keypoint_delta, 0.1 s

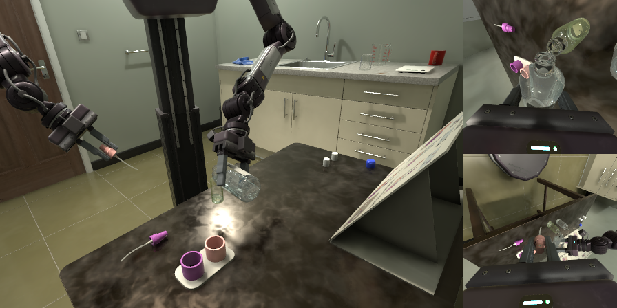R -328 260 616, 69 72 6, 51 -54 66, 21. L -18 337 555, -12 72 -69, 67 57 48, 63. Base. Camera 436, -2 42 91, 100 6 0

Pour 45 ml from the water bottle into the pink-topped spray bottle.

R500500500505495506495505494 L500500500493493495506505505 B500500500
